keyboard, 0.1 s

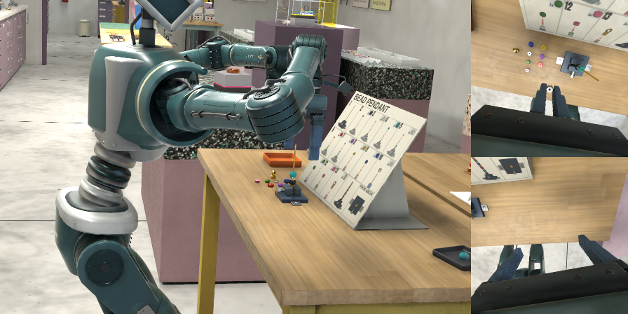R 161 329 1504, 0 100 -1, 36 -1 -93, 110. L 126 383 1877, 0 100 0, 19 0 -98, 13. Base. Camera 1383, 1 23 97, 100 -6 0

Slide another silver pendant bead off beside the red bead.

L> a5 f21 w6 x4
